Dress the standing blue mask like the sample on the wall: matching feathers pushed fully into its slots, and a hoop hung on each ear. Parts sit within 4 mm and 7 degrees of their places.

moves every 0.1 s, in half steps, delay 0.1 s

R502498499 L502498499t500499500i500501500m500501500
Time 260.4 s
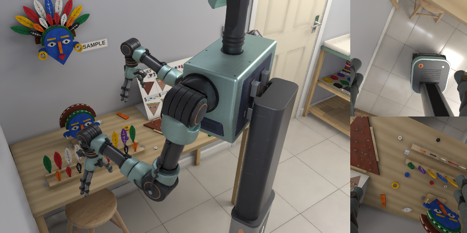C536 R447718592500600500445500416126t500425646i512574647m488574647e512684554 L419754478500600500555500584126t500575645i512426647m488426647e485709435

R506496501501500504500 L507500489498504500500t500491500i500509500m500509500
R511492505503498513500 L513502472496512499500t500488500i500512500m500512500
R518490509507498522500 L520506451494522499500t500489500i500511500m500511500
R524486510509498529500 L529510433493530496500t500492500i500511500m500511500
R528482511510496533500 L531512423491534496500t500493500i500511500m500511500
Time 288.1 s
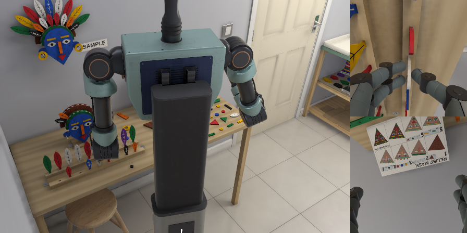C536 R526695628465561572407488465126t500425646i512574647m488574647e578705529 L403788548478597486553500415004t500511645i512490646m488489646e431711481

L500458500t500496500i500505500m500505500
L494440509502498499500t500501500i500501500m500501500
L485430521503498495500t500493496i500506497m500505497
L473424535502500492500t500485492i500512494m500511494
L462418544502500490500t500479489i500515492m500515492
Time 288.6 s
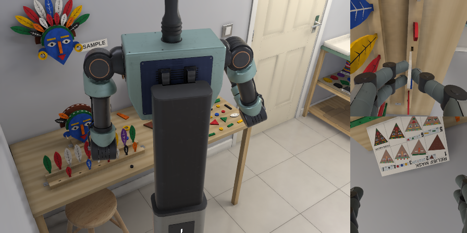C536 R527695628465560572407488465126t500425646i512574647m488574647e578705529 L402776550480597488553500415001t500511645i512493647m488492647e429710480

L456420547505500489500t500481490m500514493
L450420545507500489500i500515492
L448422543507500489500
L444420544506500491500
L442424544506500491500
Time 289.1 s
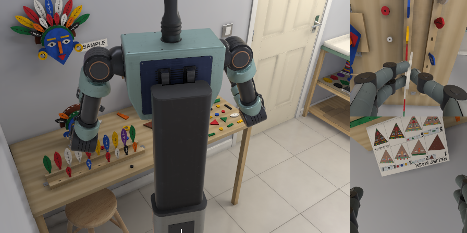C536 R526695628465561572407488465126t500425646i512574647m488574647e578705529 L390755563489599492553499415000t500509644i512494646m488493646e408707489

L440428543508498492500
L436430544511498490500
L432436543511500490500
L425446548515500489500
L426462550518500486500
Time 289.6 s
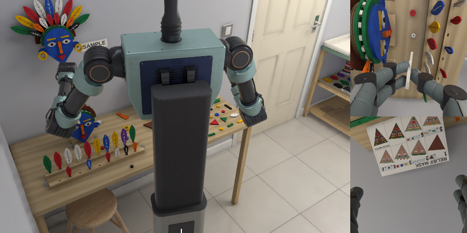C536 R526695628465561572407488465126t500425646i512574647m488574647e578705529 L371735577498600501553502415000t500508644i512494646m488493646e383693500

L432486549520500486500
L446510545520500486500
L469528536515500489500
L490532522510500494500
L502522509
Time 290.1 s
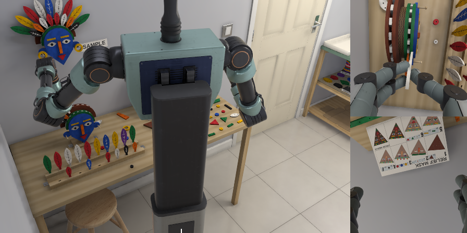C536 R526695628465561572407488465126t500425646i512574647m488574647e578705529 L357736589510598516554508416000t500508644i512494646m488493646e378688505

L504508501
hold
hold
hold
hold
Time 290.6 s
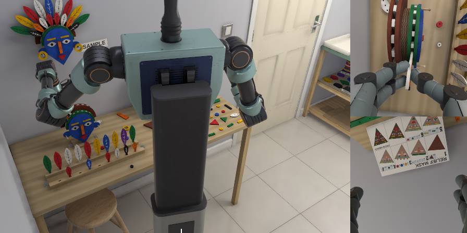C536 R526695627465561572407488465126t500425646i512574647m488574647e578705529 L358738589510598517554509416000t500508644i512494646m488493646e379689505

hold
L502496499
L505496497
hold
hold
L500496498
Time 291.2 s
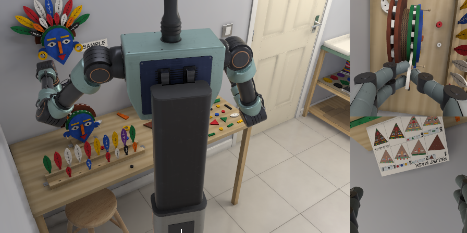C536 R526695628465561572407488465126t500425646i512574647m488574647e578705529 L358738589510598517554509416000t500508644i512494646m488493646e379689505

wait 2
L502500499
L502504500
L502506500
L502504500
L504502499
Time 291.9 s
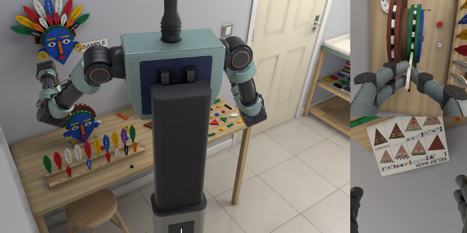C536 R526695628465561572407488465126t500425646i512574647m488574647e578705529 L358739590510598517554509416000t500508644i512494646m488493646e379689505

L504502499
L504504499
L504506499
hold
hold
